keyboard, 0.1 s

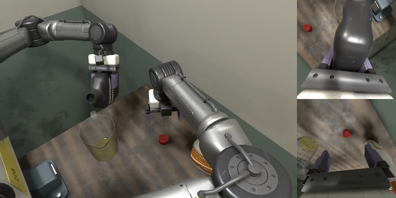R 32 543 410, 0 100 0, 100 0 5, 92. L -177 504 526, -6 84 -53, -99 0 11, 57. Camera 708, -3 75 66, 100 4 0

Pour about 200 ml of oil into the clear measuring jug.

L> d2 r3 s2 k4 q1 x9
